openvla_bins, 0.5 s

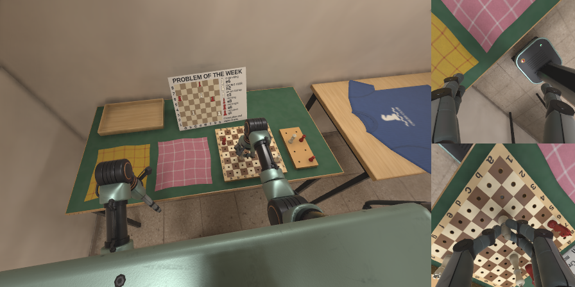R 137 52 853, -6 48 87, -80 -54 25, 4, tips 0 -10 145, 12 12 146, -12 11 146. L -273 206 665, 0 54 84, 80 51 -33, 126, tips 0 75 145, 12 -74 147, -12 -74 147. Base. Head -9 57. Camera 829, 0 -54 -84

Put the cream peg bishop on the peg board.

128 133 136 128 128 128 0 128 128 128 128 128 128 128 128 128 128 128 128 128 128 128 255 128 128 128 128 128 128 128 128 128 128 128 128 128 128
